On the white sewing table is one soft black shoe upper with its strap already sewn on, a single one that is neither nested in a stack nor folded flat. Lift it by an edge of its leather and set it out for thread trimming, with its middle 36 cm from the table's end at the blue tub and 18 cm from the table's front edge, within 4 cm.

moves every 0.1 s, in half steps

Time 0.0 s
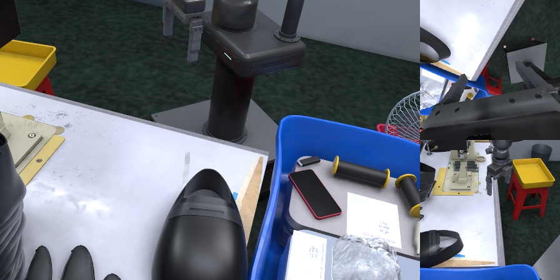C541 R499617457500600499451501587110e527523547

R500500500500500500460
R501504486500496500460
R505510463499488501460
R508518441499480501500
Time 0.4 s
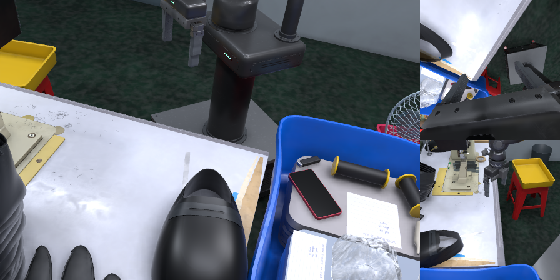C541 R500618452500600499445501584102e527525544

R509522424497476503460
R508528414497472503460
R511530408497470503460
R511534406496468501467
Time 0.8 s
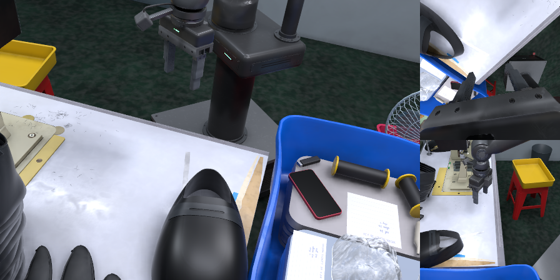C541 R502625433498600497429501570066e524534530

R511536406494468503500
R511538406496468504500
R511540408496468504500
R511546411496468501500
